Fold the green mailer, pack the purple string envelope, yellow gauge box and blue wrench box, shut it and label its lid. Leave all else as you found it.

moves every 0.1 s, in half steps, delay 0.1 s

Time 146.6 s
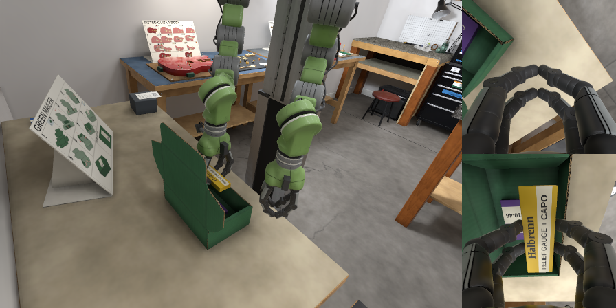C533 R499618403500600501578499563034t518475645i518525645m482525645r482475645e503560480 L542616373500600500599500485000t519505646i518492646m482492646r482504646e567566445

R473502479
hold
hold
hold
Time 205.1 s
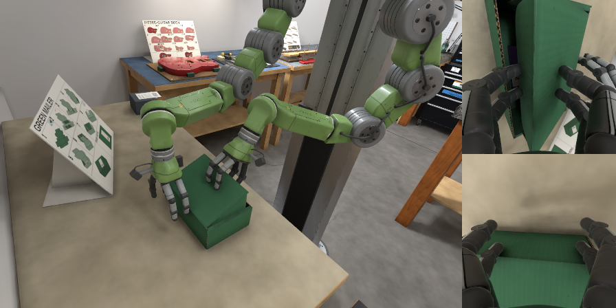C533 R469632389509599489438514577111t519437647i518563647m482563647r482437647e511562456 L505622401459585467434447446047t518532646i518470646m482469646r482532646e608577424

L505496504518500476500t500497500i500501500m500502500r500496500
L502494504523502473500t500498500i500499500m500501500r500498500
L503498503523500473500t500499500m499500500r500499500
L503500503522500471500
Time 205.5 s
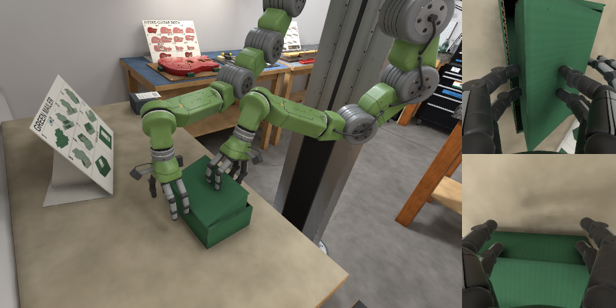C533 R469632389509599489438514577111t519437647i518563647m482563647r482437647e511562456 L506621402472594478427465441049t519533647i518468646m482467647r482533646e601575423

L503504503523500470500t500499500i500501500m500501500r500498500
L503510503523500470500t500496499i500506499m500506499r500492499
L503514503522500471500t500494499i500509499m500509499r500489499
L503518503522500474500t500493499i500511498m500511498r500486498
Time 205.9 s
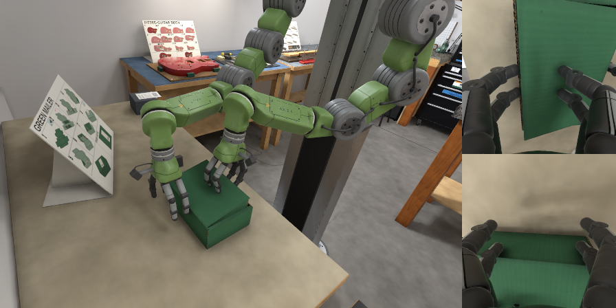C533 R469632389509599489438514577111t519437647i518563647m482563647r482437647e511562456 L507623402493600494422490438047t519531646i518468646m482468647r482535646e589570421

L502518501518500479500t500503501i500498501m500499500r500499501
L502512501i500494501m500494501r500504501
Lt500507501m500493501r500508501
L502500501500500500500t500505501r500507501
